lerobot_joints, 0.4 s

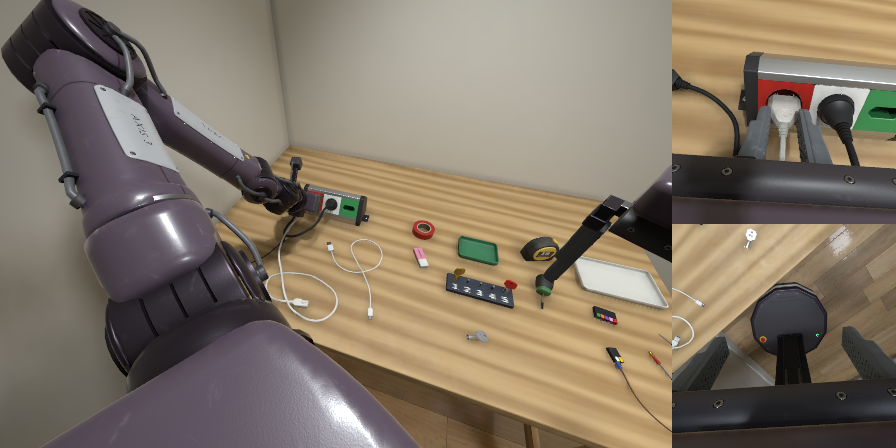R joints 146 12 -102 97 -85 54 172, 374 3 362, 0 0 -100, 0 -100 0, 110. L joints 4 119 -57 114 2 -26 -48, 405 607 66, 61 43 -67, 57 -82 0, 25. Torso joints 670. Camera 100 67 584, 42 57 -71, 81 -59 0
{"right_j1.pos": 145.7, "right_j2.pos": 11.6, "right_j3.pos": -101.9, "right_j4.pos": 97.3, "right_j5.pos": -84.6, "right_j6.pos": 53.9, "right_j7.pos": 172.3, "right_grip.pos": 100, "left_j1.pos": 3.9, "left_j2.pos": 118.9, "left_j3.pos": -57.1, "left_j4.pos": 114.4, "left_j5.pos": 1.7, "left_j6.pos": -26.3, "left_j7.pos": -48.3, "left_grip.pos": 23, "t1.pos": 670.4}

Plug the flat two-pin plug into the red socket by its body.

{"right_j1.pos": 145.6, "right_j2.pos": 10.8, "right_j3.pos": -102.4, "right_j4.pos": 96.2, "right_j5.pos": -84.6, "right_j6.pos": 54.1, "right_j7.pos": 171.7, "right_grip.pos": 100, "left_j1.pos": 3.0, "left_j2.pos": 115.0, "left_j3.pos": -54.3, "left_j4.pos": 109.8, "left_j5.pos": -0.5, "left_j6.pos": -25.0, "left_j7.pos": -49.3, "left_grip.pos": 20, "t1.pos": 670.0}
